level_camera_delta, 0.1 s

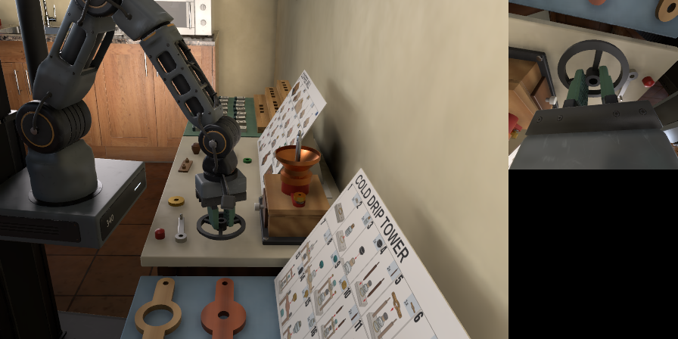R -56 479 802, 1 100 0, -92 1 -38, 22. Base. Camera 547, 1 41 91, 100 -3 0

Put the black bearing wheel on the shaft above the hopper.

R496441516500501501479 B500500500
